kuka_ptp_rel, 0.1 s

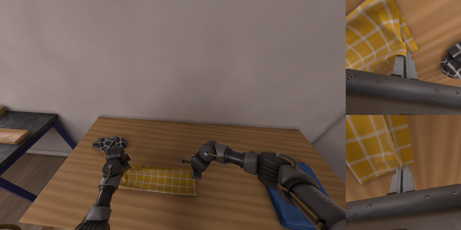R joints 57 11 -93 73 -58 -38 49, 522 -67 871, 25 5 -97, 97 2 25, 2. L joints 8 3 7 90 10 -86 122, 501 346 870, 21 7 -98, 65 74 19, 2. Torso joints 946. Base. Head 7 41. Camera 134 11 1649, 75 9 -66, 12 -99 0

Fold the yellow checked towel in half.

R: PTP_REL {A1 0.11, A2 -1.42, A3 -0.06, A4 -3.80, A5 -0.04, A6 1.92, A7 -1.63}
R: GRIP(0.5)
L: PTP_REL {A1 1.66, A2 0.12, A3 -0.14, A4 -3.07, A5 0.46, A6 -0.18, A7 0.63}
L: GRIP(0.7)
